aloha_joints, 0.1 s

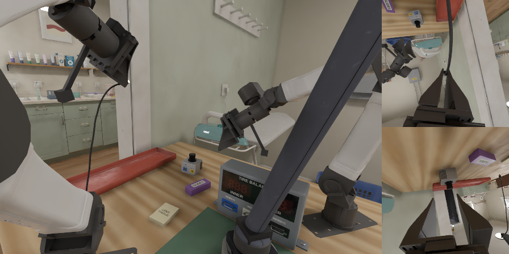R joints 25 -13 131 15 62 -22, 349 -96 114, 39 69 -60, -86 51 3, 50. L joints 6 -41 102 58 65 -39, 280 230 328, 74 -50 -44, 67 63 39, 9. Camera -231 186 342, 93 -26 -25, -26 -97 4
[0.107, -0.711, 1.778, 1.017, 1.135, -0.688, 0.13, 0.429, -0.229, 2.281, 0.268, 1.085, -0.378, 0.67]

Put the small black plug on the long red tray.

[0.017, -0.608, 1.606, 1.095, 1.053, -0.738, 0.06, 0.429, -0.229, 2.281, 0.268, 1.085, -0.378, 0.67]
